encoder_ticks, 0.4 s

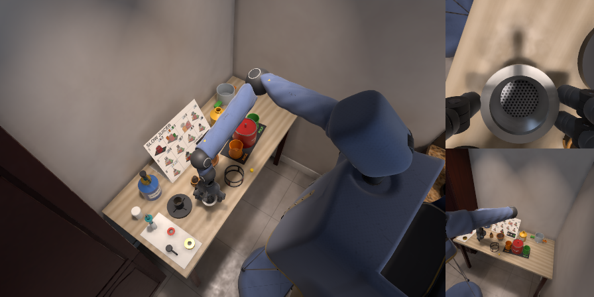R joints 77 12 -111 107 -71 -19 153, 551 78 108, 0 0 -100, 86 51 0, 77, tips 0 -52 177, 15 48 178, -15 48 178. Torso joints 899. Base. Camera 103 435 1418, 39 -40 -83, -72 -69 0
2928,2189,786,3263,1245,1832,3791,77,0,-52,177,15,48,178,-15,48,178,899,0,0,2048

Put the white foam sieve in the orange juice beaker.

2949,2315,793,3295,1253,1850,3817,61,0,-46,176,15,45,178,-15,44,177,900,0,0,2048
